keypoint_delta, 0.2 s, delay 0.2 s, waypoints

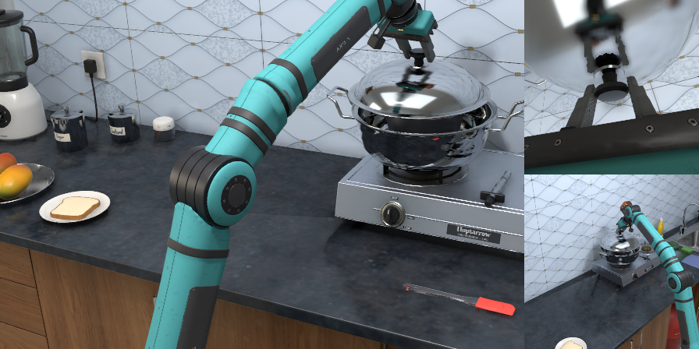R 307 494 1684, 37 81 46, -78 -1 63, 43. Camera 864, -2 41 91, 100 6 0

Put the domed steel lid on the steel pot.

R512518498493499507508499494
